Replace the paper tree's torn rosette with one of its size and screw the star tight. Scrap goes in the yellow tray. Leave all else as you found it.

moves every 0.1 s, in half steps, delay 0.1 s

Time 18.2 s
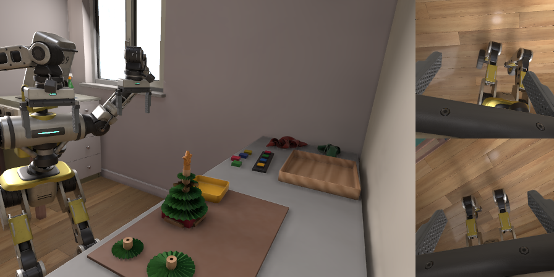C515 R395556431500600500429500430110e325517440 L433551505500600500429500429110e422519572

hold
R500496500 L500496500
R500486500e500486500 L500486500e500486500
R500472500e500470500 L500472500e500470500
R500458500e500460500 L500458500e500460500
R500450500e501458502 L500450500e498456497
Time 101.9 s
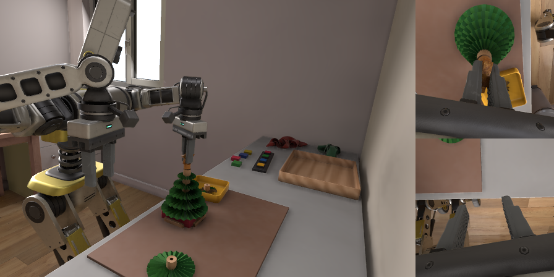C515 R449562376500600500471500404046e383529357 L490571436500600500457500590009e486528508

L502502499500606500500
L502502499500606500500
L502502499500606500500
L500502500500608500500e501502504
L500502500500608500500
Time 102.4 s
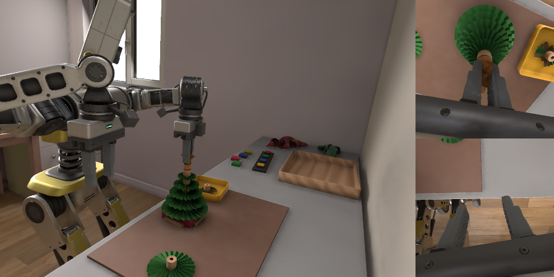C515 R449562376500600500471500404046e383529357 L491571436500600500551500586009e486529507

L500502500500604500500
L500502500500588500500
L500502500500568500500
L500502500500540500500
hold
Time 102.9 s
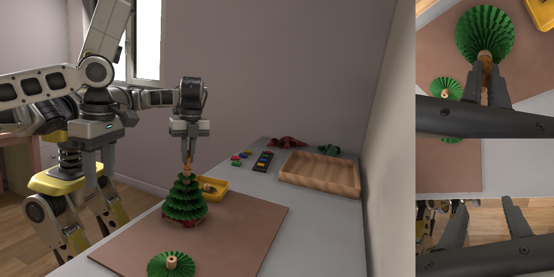C515 R449562376500600500471500404046e383529357 L491571437500600500597500524009e487531507

hold
hold
L500502500500500500540
L499502498500500500540
L499502498500498500540
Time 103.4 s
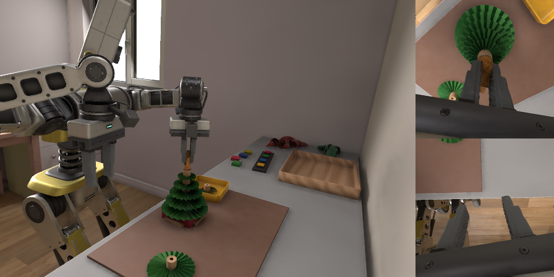C515 R449562376500600500471500404046e383529357 L491571437500600500598500521044e487531507

L500500500500498500513
hold
hold
L500498500500486500500e499492498
L500498500500458500500
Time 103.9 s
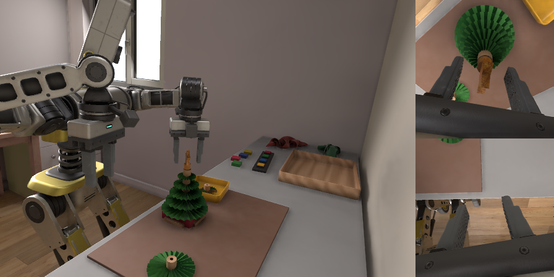C515 R449562376500600500471500404046e383529357 L490572437500600500597500522057e487531507

L500500500500430500500
L500500500500406500500e500494503
L500500500500394500500
L500500500500388500500
L500502500500388500500e500496503
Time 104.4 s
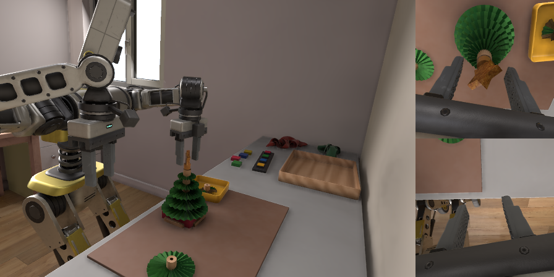C515 R449562376500600500471500404046e383529357 L491571436500600500546500589057e486529507

L500500500500388500500
L500498500500388500500
L500500500500388500500e498490501
L500500500500388500500
L500500500500388500500
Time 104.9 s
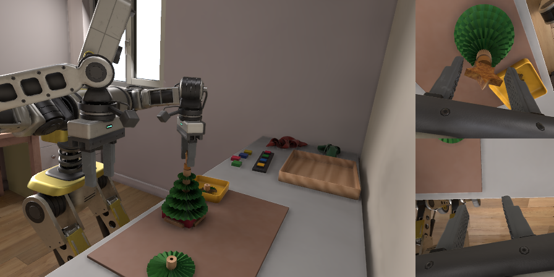C515 R449562376500600500471500404046e383529357 L491571436500600500447500585057e486527508

L500500500500388500500e498492501
L500500500500388500500
L500500500500388500500
L500500500500388500500e497488500
L500500500500388500500
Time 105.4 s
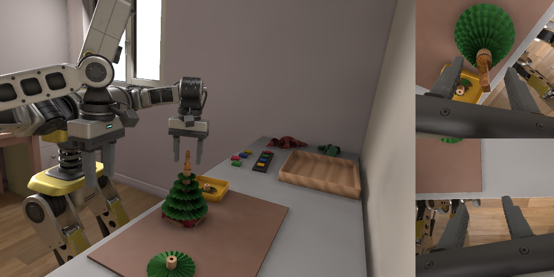C515 R449562376500600500471500404046e383529357 L491571437500600500400500508057e486526508

L500498500498388501500
L500500500498388501500
L500500500500388500500e496484501
L500500500500388500500
L500498500500388500500
